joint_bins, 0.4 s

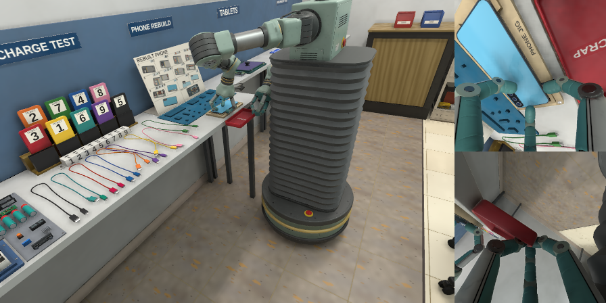R joints 23 10 -73 122 52 -77 -78, 239 189 794, 3 78 -63, -99 -4 -10, 0, tips 0 -10 145, 5 4 144, -6 3 144. L joints 90 59 -121 136 -154 79 -115, 388 272 821, 29 0 -96, -96 0 -29, 46, tips 0 31 132, 27 -16 133, -27 -16 133. Torso joints 351. Base. Camera -300 1203 1310, 50 -68 -54, -83 -55 -8

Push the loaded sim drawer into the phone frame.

128 128 128 128 128 128 128 31 128 128 128 128 128 128 128 128 128 129 127 129 125 131 126 126 82 128 128 128 128 128 128 128 128 128 128 128 128 128
